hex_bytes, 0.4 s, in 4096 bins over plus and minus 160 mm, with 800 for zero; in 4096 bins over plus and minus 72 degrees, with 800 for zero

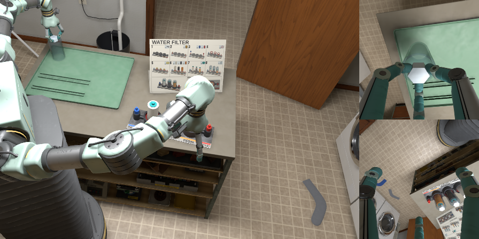R 118 886 633, 0 100 0, -38 0 93, 142, tips 0 -82 147, 71 41 147, -71 41 147. L -604 1173 1492, 0 100 0, 96 0 28, 30, tips 0 21 146, 19 -12 146, -21 -13 147. Base. Camera 1321, 7 78 63, 100 -9 0

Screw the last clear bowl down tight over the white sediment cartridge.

8008008008008008000008008008008008008008008008006DE8D468C8037FD768E4C800800800800800800800800800800800800
